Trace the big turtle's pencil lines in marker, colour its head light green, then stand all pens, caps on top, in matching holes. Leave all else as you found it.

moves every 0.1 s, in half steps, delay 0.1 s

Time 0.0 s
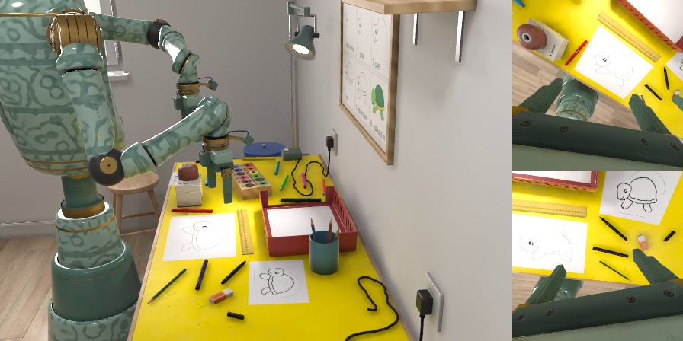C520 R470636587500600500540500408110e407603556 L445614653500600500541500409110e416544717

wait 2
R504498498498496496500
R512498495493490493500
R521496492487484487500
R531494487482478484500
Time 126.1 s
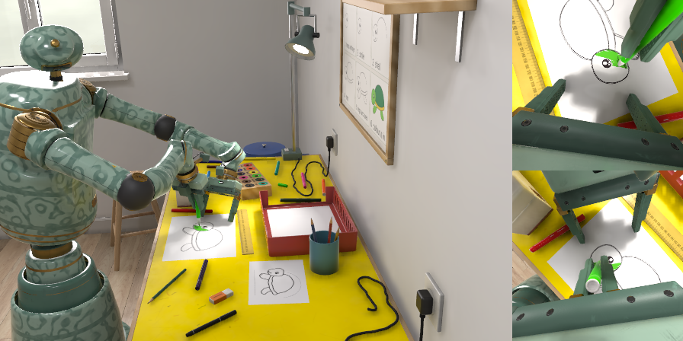C520 R446672651517594531589499455012e419622563 L457687658473581448411500545101e413627724

R494502505
R525502489
R542502481
R538502484
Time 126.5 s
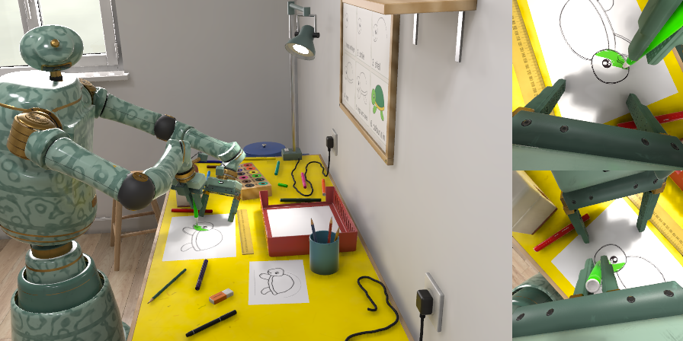C520 R446672651516594531589500455012e420622564 L457687658473581448411500545101e413627724

R508502499
R477502512
R462502520
R466502520
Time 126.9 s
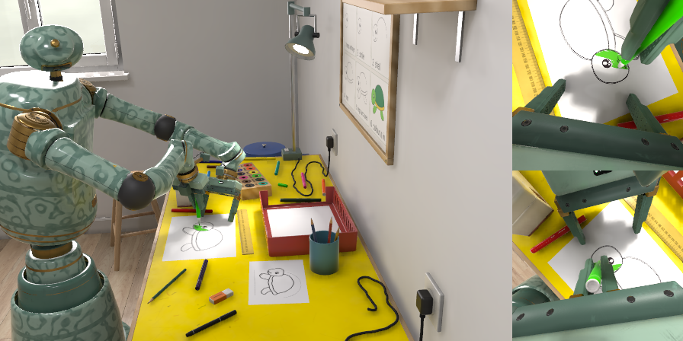C520 R446672651517594531589499455012e420622564 L457687658473581448411500545101e413627724

R497502506
R527502489
R542502481
R538502482
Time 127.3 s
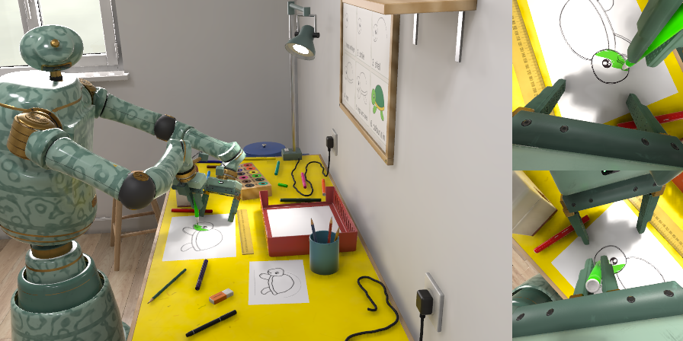C520 R447672651516594531589500455012e420622564 L457687658473581448411500545101e413627724

R510502497
R477502512
R460502522
R464502522
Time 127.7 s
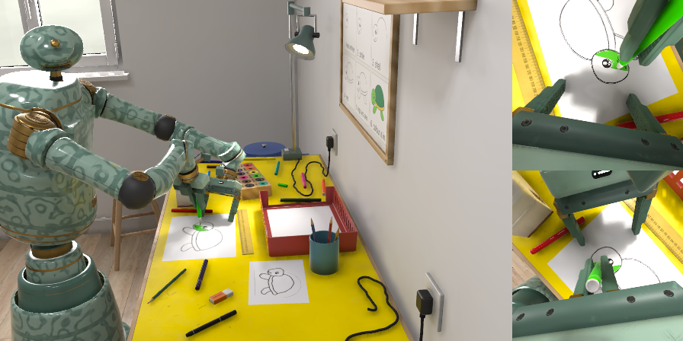C520 R446672652517594531589499455012e420622564 L457687658473581448411500545101e413627724

R494502505
R529502487
R546502479
R542502481
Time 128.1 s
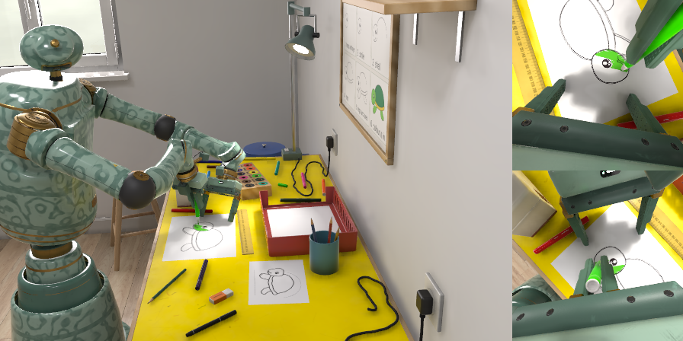C520 R447672652516594531589500455012e420622565 L457687658473581448411500545101e413627724

R512502497
R479502512
R475502515
hold
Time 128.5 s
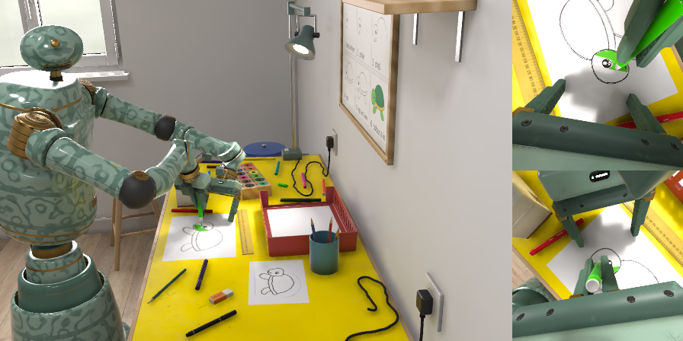C520 R448672652517594531589499455012e420622565 L457686658473581448411500545101e413627724

hold
hold
R481502510
R468502518
R491502509
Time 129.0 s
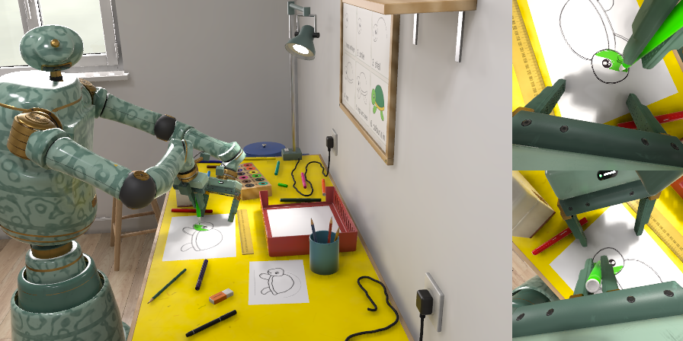C520 R446672653517594531589499455012e420622565 L457687658473581448411500545101e413627724

R525502491
R554502474
R567502467
R561502471
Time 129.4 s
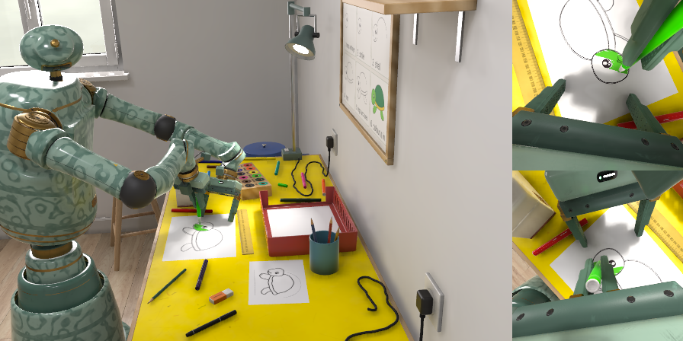C520 R449672651516594531589500455012e420622565 L457687658473581448411500545101e413627724

R542502481
R510502497
R477502514
R449502528
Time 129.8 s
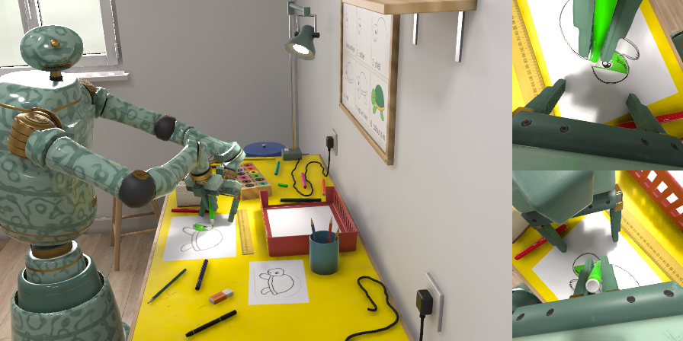C520 R458672647516594531589500455012e420621564 L457687658473581448411500545101e413627724

R435502533
R443502530e500514516
R460502522
R494502505
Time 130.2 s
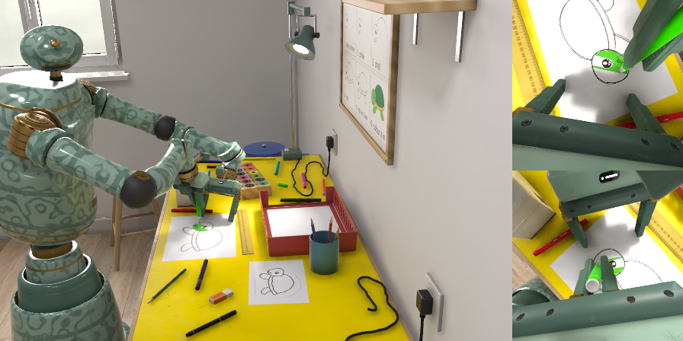C520 R446672654517594531589499455012e420623566 L457687658473581448411500545101e413627724

R525502489
R552502476
R565502469
R559502472
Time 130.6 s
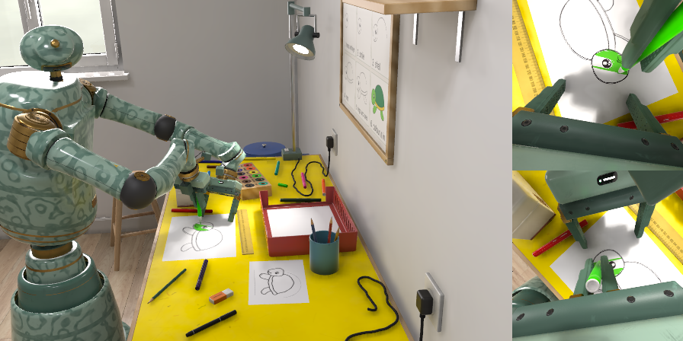C520 R449672652516594531589500455012e420622566 L457687658473581448411500545101e413627724

R540502482
R508502497
R479502512
R453502527
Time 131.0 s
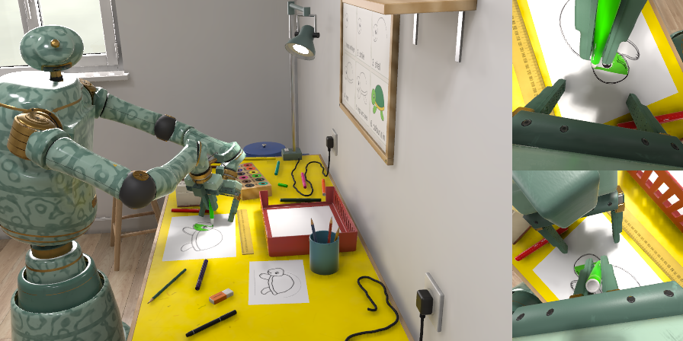C520 R457672648516594531589500455012e420622564 L457687658473581448411500545101e413627724

R437502533
R445502530
R462502520
R492502505
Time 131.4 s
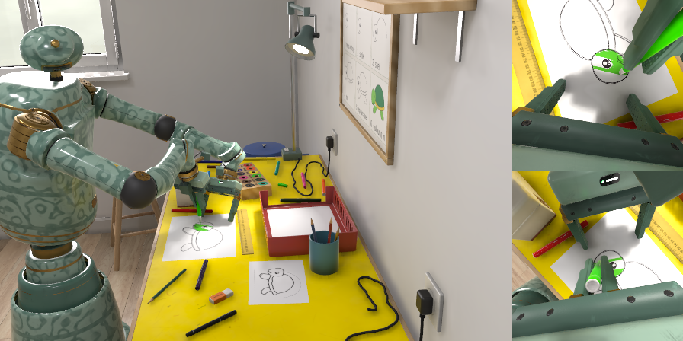C520 R446672654517594531589499455012e420623567 L457687658473581448411500545101e413627724

R523502491
R552502476
R563502469
R557502472
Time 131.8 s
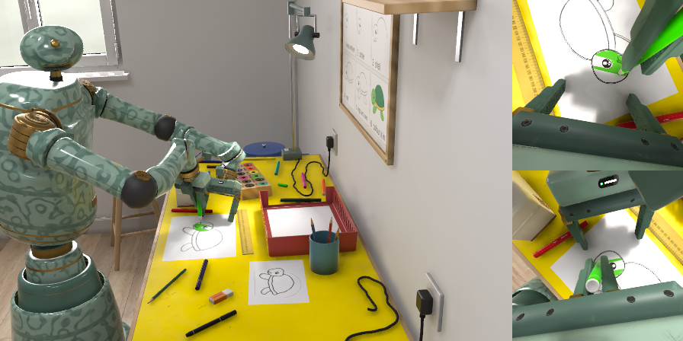C520 R450672653516594531589500455012e420622566 L457687658473581448411500545101e413627724

R540502482
R510502497
R479502512
R453502527
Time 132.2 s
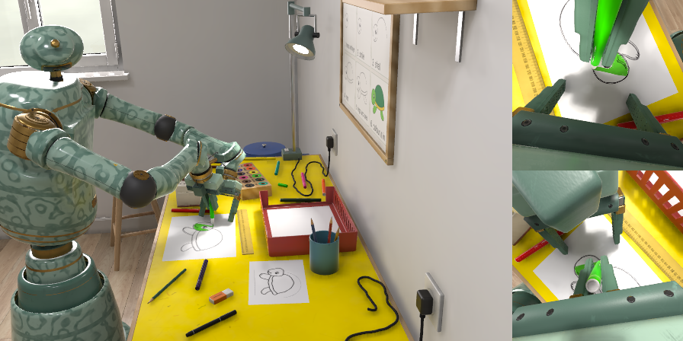C520 R458672649516594531589500455012e420621565 L457687658473581448411500545101e413627724

R439502533
R447502528
R464502520
R495502507
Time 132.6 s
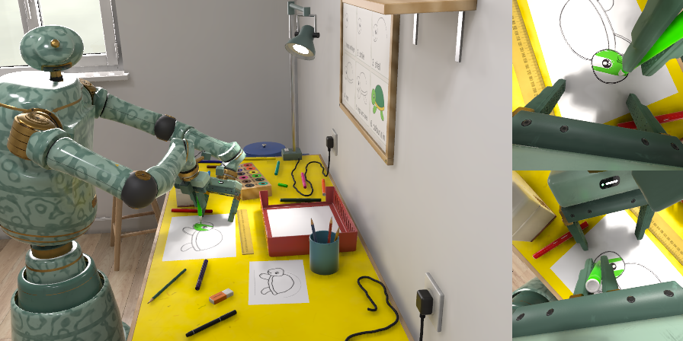C520 R447672655517594531589499455012e421623567 L457687658473581448411500545101e413627724

R523502491
R548502477
R559502470
R556502474
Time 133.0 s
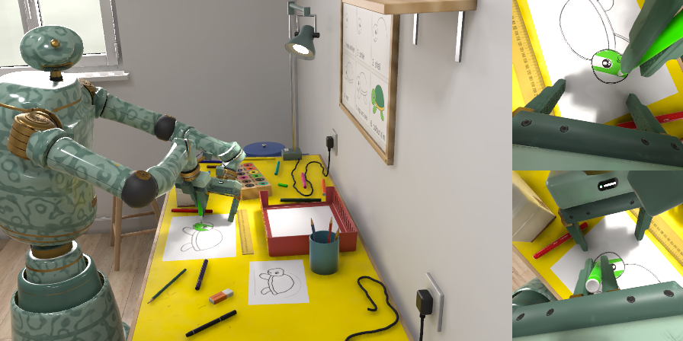C520 R450672653516594531589500455012e421622567 L457687658473581448411500545101e413627724

R540502482
R510502497
R481502512
R454502525
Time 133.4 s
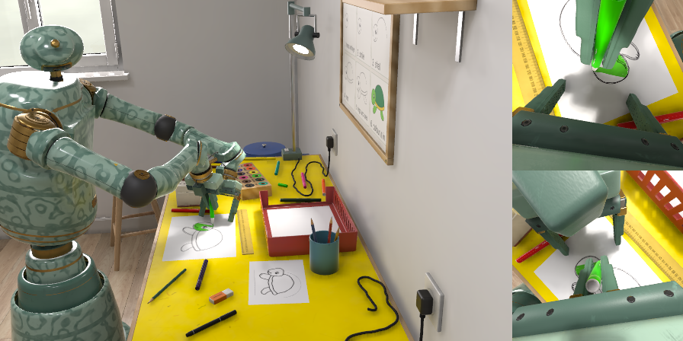C520 R458672650516594531589500455012e421621566 L457687658473581448411500545101e413627724

R443502530
R451502527
R466502520
R494502505
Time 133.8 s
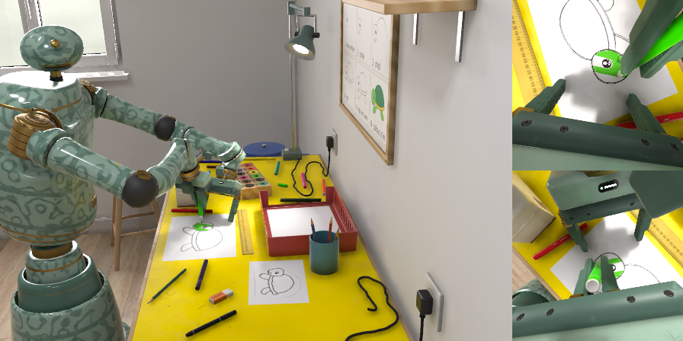C520 R447672655517594531589499455012e421622568 L457687658473581448411500545101e413627724

R521502490
R546502479
R557502472
R552502474
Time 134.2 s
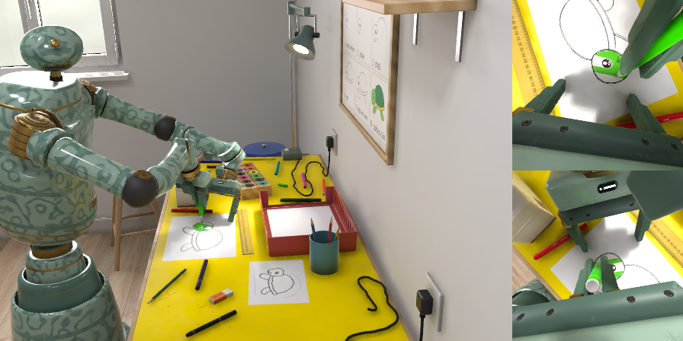C520 R450672654516594531589500455012e421622567 L457687658473581448411500545101e413627724

R538502484
R512502497
R481502512
R458502523
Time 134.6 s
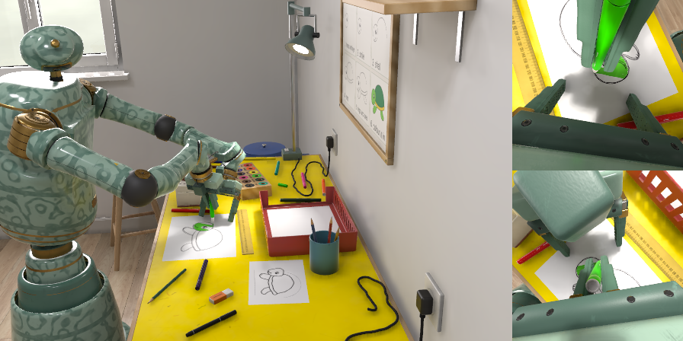C520 R458672650516594531589500455012e421621566 L457687658473581448411500545101e413627724

R447502528
R452502525
R468502518
R494502505
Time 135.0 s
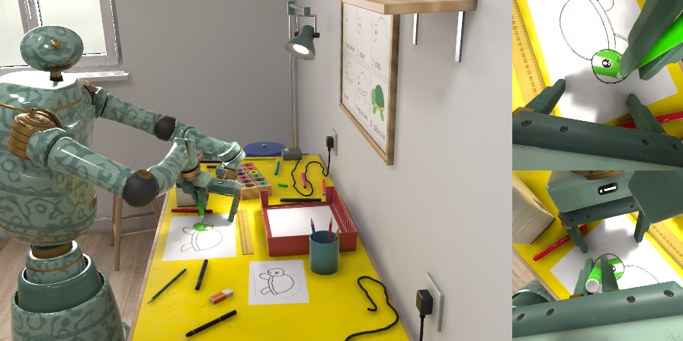C520 R448672655517594531589499455012e421622568 L457687658473581448411500545101e413627724

R515502494
R519502492
hold
hold
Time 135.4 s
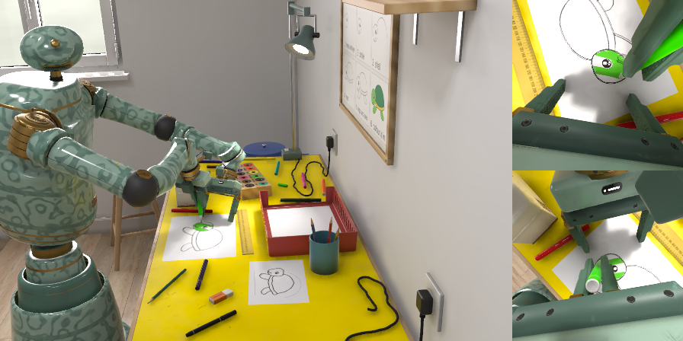C520 R448672655516594531589500455012e421622568 L457687658473581448411500545101e413627724

hold
R527502487
R550502477
R550502477
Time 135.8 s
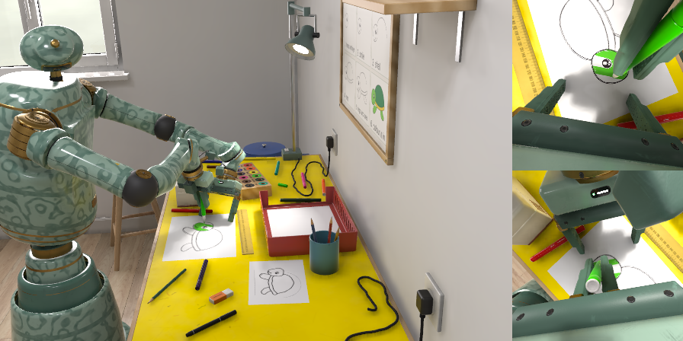C520 R452672653516594531589500455012e421622568 L457687658473581448411500545101e413627724

R533502484
R508502497
R485502510
R462502522
